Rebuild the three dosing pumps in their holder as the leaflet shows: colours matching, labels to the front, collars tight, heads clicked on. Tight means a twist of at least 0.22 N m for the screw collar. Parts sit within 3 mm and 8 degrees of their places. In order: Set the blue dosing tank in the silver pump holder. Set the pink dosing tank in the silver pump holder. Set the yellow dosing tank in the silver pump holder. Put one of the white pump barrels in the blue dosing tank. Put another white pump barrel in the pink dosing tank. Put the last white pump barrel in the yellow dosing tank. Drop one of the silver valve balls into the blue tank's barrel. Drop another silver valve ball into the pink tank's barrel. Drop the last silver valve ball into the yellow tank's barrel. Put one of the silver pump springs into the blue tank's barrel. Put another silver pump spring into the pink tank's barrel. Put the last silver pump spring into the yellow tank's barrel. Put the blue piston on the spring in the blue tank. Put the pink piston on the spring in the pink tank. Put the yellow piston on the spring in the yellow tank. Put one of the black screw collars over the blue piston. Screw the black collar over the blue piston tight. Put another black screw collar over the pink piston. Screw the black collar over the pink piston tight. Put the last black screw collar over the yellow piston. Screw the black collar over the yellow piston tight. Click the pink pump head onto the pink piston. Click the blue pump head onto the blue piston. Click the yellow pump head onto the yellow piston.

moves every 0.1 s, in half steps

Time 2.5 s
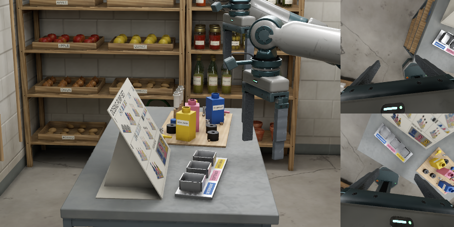C515 R556586690500600500463500593128e552532774 L558606566500600500463500593128e641551547

hold
hold
hold
hold
R501494514500506500460
R500492534500512500460
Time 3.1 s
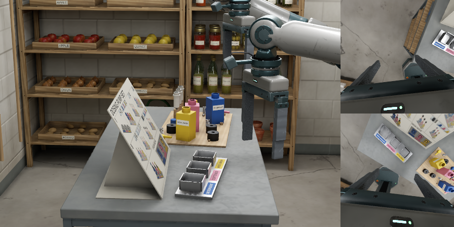C515 R556586691500600500464500593121e552532775 L558606566500600500463500593128e641551548

R498502571500524500460
R496520601500534500484
R496536624500542500500e530536617
R496546630500544500500e538542623
R496548630500546500500e545548624
